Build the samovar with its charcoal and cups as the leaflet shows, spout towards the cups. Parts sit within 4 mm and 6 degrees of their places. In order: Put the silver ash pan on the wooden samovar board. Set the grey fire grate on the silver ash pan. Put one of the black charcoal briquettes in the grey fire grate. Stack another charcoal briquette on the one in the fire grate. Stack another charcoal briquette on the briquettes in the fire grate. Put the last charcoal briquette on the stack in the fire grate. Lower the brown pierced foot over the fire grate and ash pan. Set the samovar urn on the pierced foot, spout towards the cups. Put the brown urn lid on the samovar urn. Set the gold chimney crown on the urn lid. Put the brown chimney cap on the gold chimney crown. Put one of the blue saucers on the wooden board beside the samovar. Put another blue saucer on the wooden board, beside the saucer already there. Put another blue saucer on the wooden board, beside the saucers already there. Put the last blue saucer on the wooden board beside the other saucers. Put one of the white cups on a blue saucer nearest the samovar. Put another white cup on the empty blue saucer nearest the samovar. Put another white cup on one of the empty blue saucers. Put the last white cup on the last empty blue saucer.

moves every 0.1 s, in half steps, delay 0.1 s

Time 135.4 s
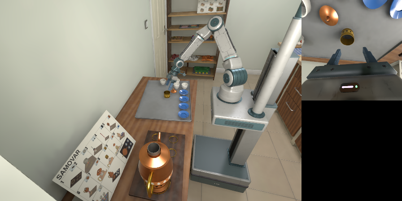C538 R521683525462592493515499401070e606565530

R496534509
R496518499
hold
hold
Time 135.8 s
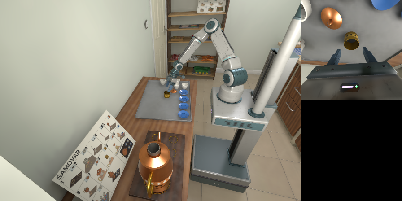C538 R520689528462592494514499401070e601569532

hold
hold
hold
hold
R498518498e489510504
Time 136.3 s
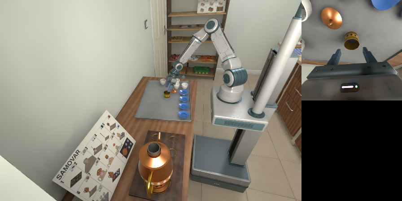C538 R520689528462592494514499401070e601569532

R493536497
R489548498
R489546498
R494540499
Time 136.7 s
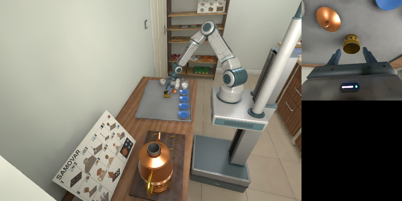C538 R518696527462592494514499401070e596572533

R496528501
R496514501
hold
hold
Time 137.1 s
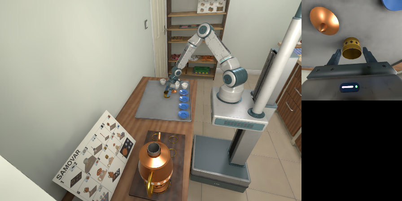C538 R517702527462592494514499401070e590574532

R500500500500500502460
R502500500500500502460
R502500500500500500460
R500500500500500500490
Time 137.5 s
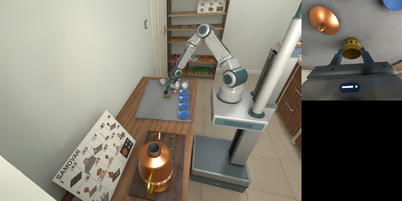C538 R517702527461592494514500401057e589574531

R500500500500500500490
R500500500500500500490
hold
hold
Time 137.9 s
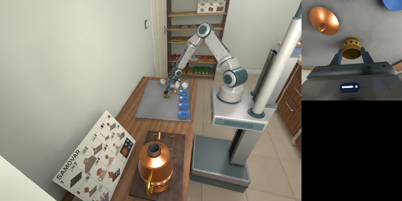C538 R517702527461592494514499401057e589574531

hold
hold
R500476498
R498452492500498500500
R495434468500496500500
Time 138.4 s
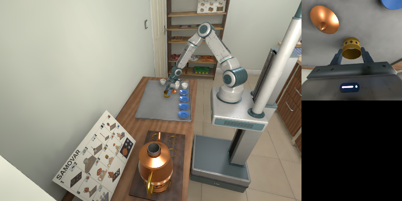C538 R517699527461592494514500401057e590573531

R491434439500494502500
R484440413500492502500
R483450399498490502500
R484456395498490502500
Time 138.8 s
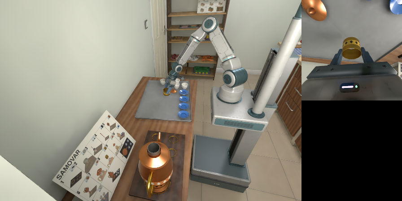C538 R515686513461592493519500402057e594564525

R484458395499490504500
R484458393499490504500e486464442
R484458395498490502500e491470449
R485458397498490502500
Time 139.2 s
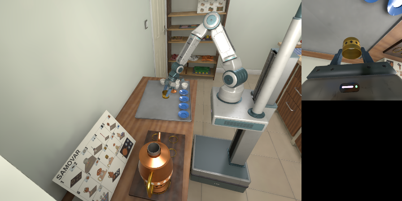C538 R512677491459590489526500403057e590555511

R484458395498490502500
R484456395499490504500
R484456395499490504500
R484456395498490502500
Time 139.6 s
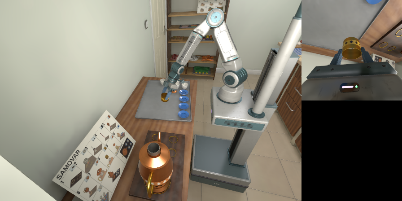C538 R509668470458590486532500405057e589549499

R482458395498490502500
R483458397496488503500
R485456397496488503500e492494471
R485456397498490502500e490496470
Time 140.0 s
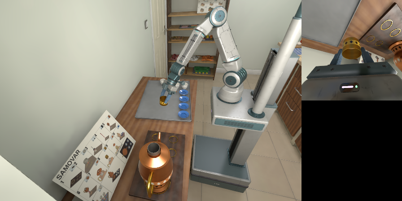C538 R506659448458589481539500408057e587546489

R484456395499490504500e487498466
R484458395499490504500
R484456395496490503500
R484456395496490503500
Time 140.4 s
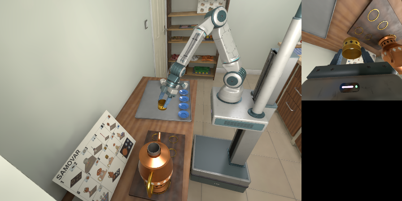C538 R502650427457588478546500411057e585546482

R484456397498490502500
R485458397499490504500
R484456395497490505500e467512468
R484456395496490503500e463516469
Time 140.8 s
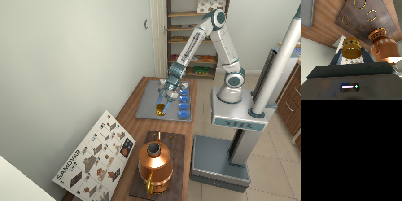C538 R499641405457586474552500415057e580547475

R485456397498490502500e462518465
R486456397498490502500e463520459
R486456395497490505500e462522455
R485456397497490505500
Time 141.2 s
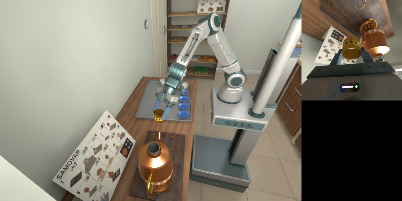C538 R496632383458585470558500419057e572551468

R485456397496490503500
R485456397496490503500
R486456395496490503500
R486456395499490504500
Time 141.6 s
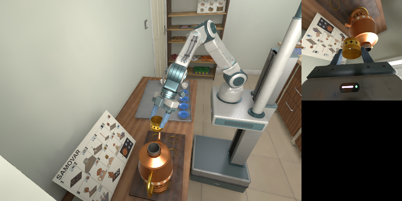C538 R493623361459584465564499423057e564556457

R487462399499490504500
R489484419496492503500e474540442
R490506443e477536460
R494520473498498502500
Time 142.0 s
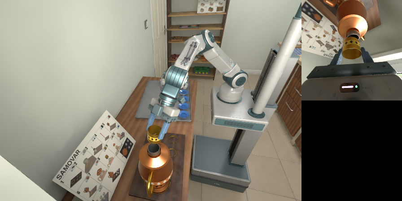C538 R490618342460583462568500427057e558564443

R498524490
R502516500
hold
R500500502
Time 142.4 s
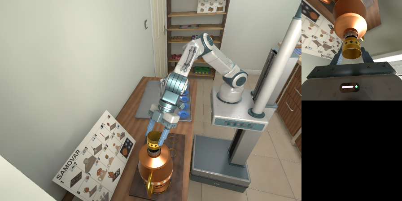C538 R490622340459583461569500427057e556567440

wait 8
R500506500
R500514500
R500520500
R500518500
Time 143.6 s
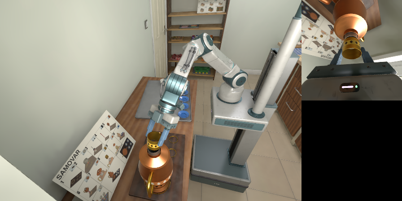C538 R490624340459583461569500427057e556567440

R498512498
R495506497
R495504497502500498500
R498504498503500495500
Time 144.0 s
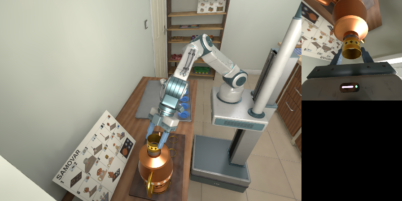C538 R489626339459583461569500427057e555568440

R498506498508500490500
R498508498512500487500
R499512496513500485500
R500512498513500485500
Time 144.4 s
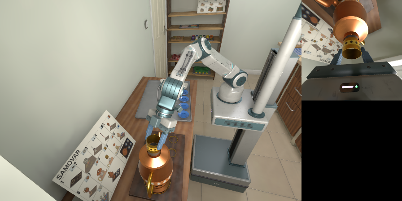C538 R489628339465587466569499427057e553572436

R500514498512500489500
R500514500507500494500
R500508500
hold
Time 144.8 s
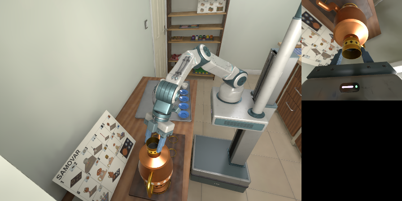C538 R489631338472592473569500427057e551578430

hold
hold
hold
R500500500500500500513
hold
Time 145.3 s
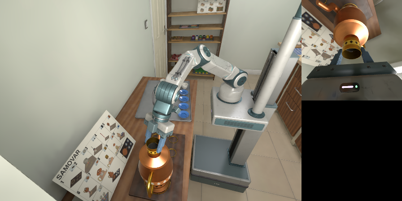C538 R489631339472592473569500427057e551578430

hold
hold
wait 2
R503476505
R509452514
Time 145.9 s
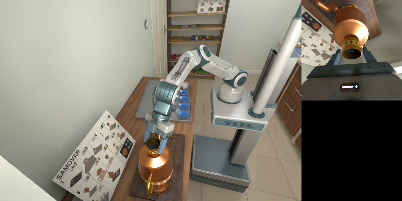C538 R489631339472592473569500427070e551578430

R518438539500504500500
R524446566500508500500
R526478593500512500500e525436589
R526512605500514500500e528440596
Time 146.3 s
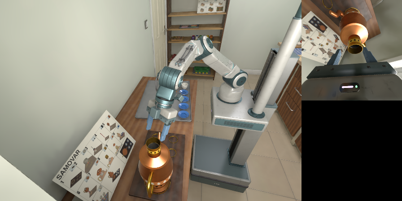C538 R492620348470592474566500425070e555570437

R526532607500514500500e536444593
R528534606500514500500e545448580
R528534606498516500500e550452571
R527536607500516500500e554458564
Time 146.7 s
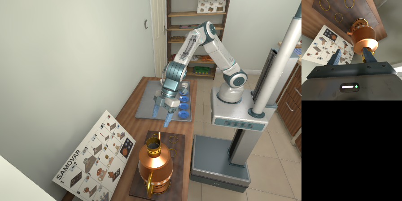C538 R498626370467592477558500418070e563557455

R525536607500514500500
R527534607500514500500
R527534607500516500500
R527534607500516500464
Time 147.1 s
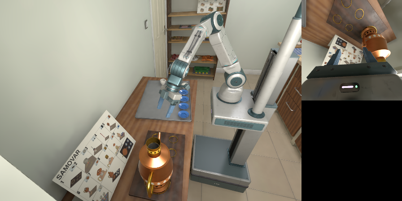C538 R503633393464591480548500413070e575549467

R525536607500514500500e558474533
R527534607500514500500e555478529
R526534607500514502500e554480521
R526534607500516502500
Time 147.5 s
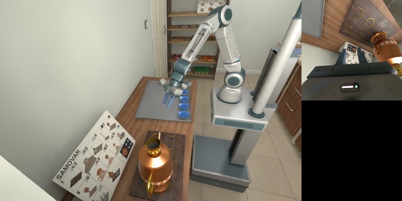C538 R508641415461591483539499408034e587543474

R527536607500516500500
R527534607500516500500
R527534607500514500500
R527534607500514502500
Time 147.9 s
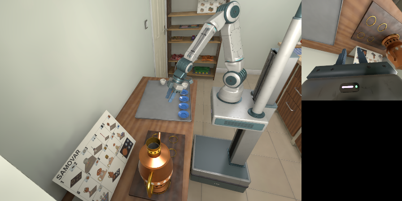C538 R514648437459590487528499404034e598540476

R527536609500514502500
R527536609500516502500
R527534607500516500500
R526532607500516500500
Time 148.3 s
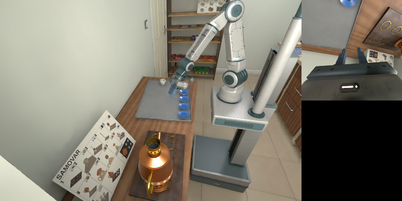C538 R519655459456590491518499402034e603539480

R527534609500514502500
R527536609500514502500
R527534607500516502500
R527534607502516500500
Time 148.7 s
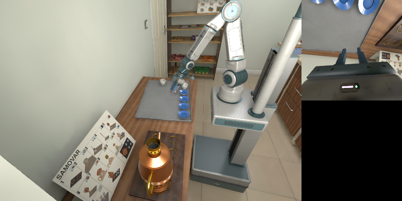C538 R525663482455589496508499400034e605540487

R527534607502516500500
R527534609500516502500
R527532609500516502500
R529532608500516502500
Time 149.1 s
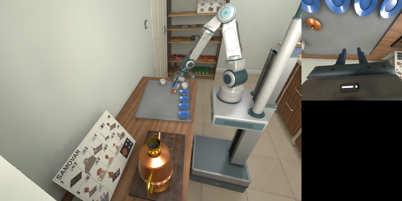C538 R530670504454589501496499400034e605543496

R528534606500514502500
R529534608502514502500
R529534608502516500500
R526534603500516500500
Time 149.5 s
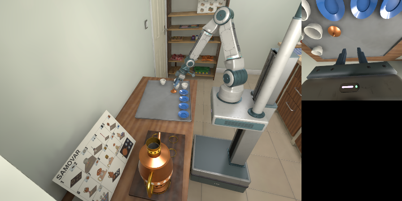C538 R536677527453588506486499401034e607549509

R518542584500512502500
R507548562500508502500
R496542529502504500500e454522514
R494532509
